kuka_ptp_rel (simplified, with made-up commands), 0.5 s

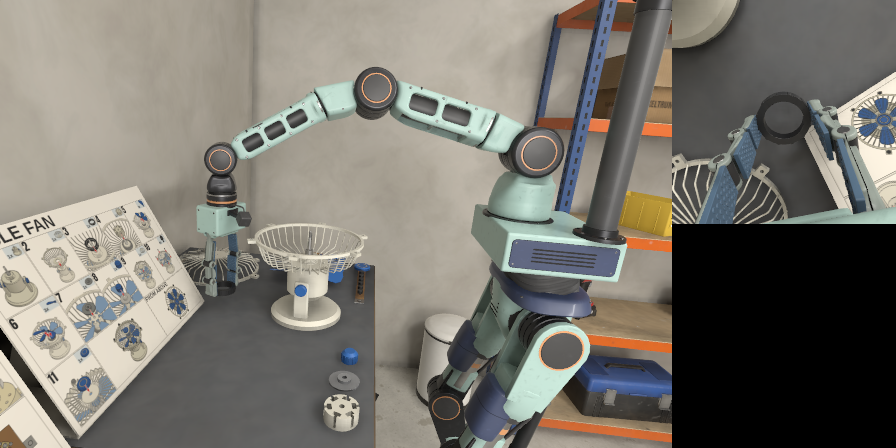R joints -1 70 16 54 -18 59 -143, 684 96 60, 0 0 -100, 36 93 0, 57. Torso joints 427. Base. Camera 369 941 449, 7 -96 -26, -99 -10 7

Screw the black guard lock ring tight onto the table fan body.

PTP_REL {A1 2.46, A2 -13.91, A3 2.68, A4 6.96, A5 0.69, A6 7.38, A7 -13.29}
GRIP(47.0)
